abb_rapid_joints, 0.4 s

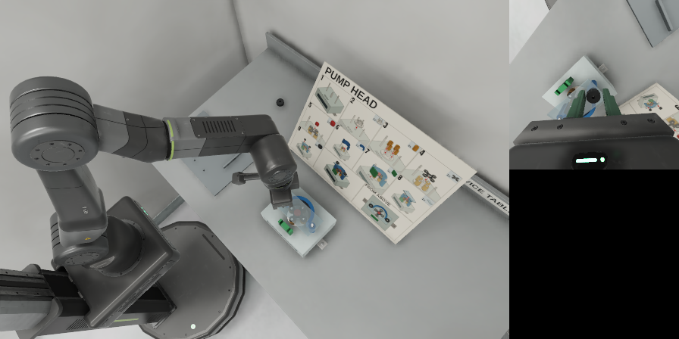R joints 23 37 86 0 57 -167, 488 -257 129, 0 0 -100, 60 80 0, 32. Torso joints 487. Camera 347 -483 941, 16 37 -91, 72 -68 -15
MoveAbsJ [23.5,37.0,85.8,0.1,57.2,-166.9], vmax, fine, tool0;
g_MoveTo 32.4;
Set_torso [487.1];

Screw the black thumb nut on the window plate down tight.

MoveAbsJ [23.5,37.1,85.7,0.1,57.4,-161.8], vmax, fine, tool0;
g_MoveTo 13.6;
